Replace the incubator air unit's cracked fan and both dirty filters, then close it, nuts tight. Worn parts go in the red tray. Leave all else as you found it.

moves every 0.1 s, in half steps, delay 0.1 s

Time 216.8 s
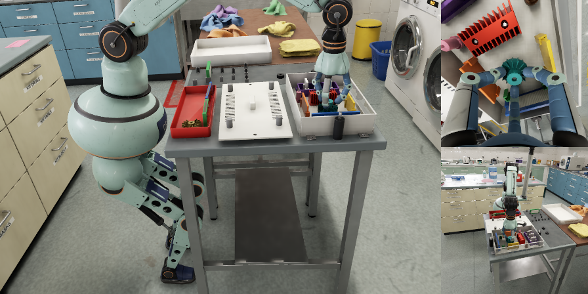C533 R573618487501600500571500430035t500474646i522513647m478513647e495523510

R500500500500384500500
R500500500500384500500
R500500500500382500500
R500500500500382500500
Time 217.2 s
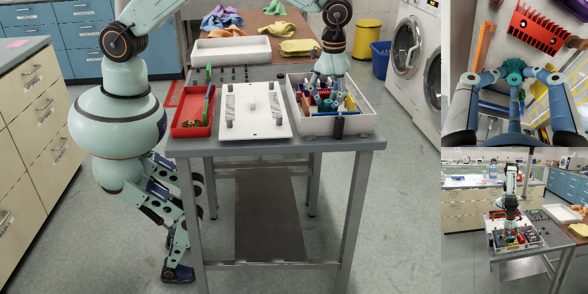C533 R573618487501600500597499523035t500474646i522513647m478513647e495523510

R500500500500384500500
R500500500500384500500
R500500500500382500500
R500500500500382500500
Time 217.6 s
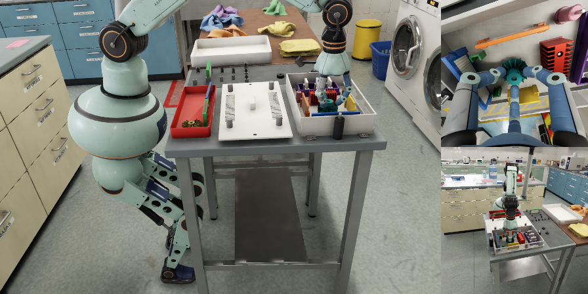C533 R573618487501600500544499590035t500474646i522513647m478513647e495523510

R500500500500384500500
R500500500500382500500
R500500500500382500500
R500500500501384498500t500504500i496498500m504497500
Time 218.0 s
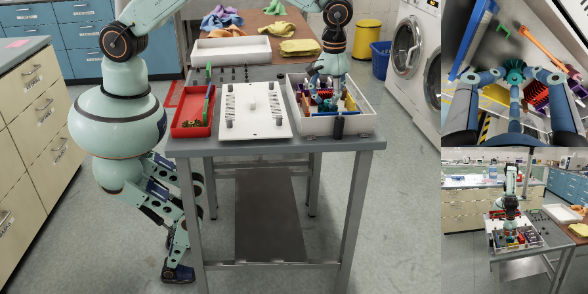C533 R573618487500600500458500591035t500475646i522513647m478513647e496523510

R500500500501384498500
R500500500498392499500t500504500i496497500m505497500
R500500500498432499500t500504500i496497500m505497500
R500500500500484500500t500504500i496497500m505497500
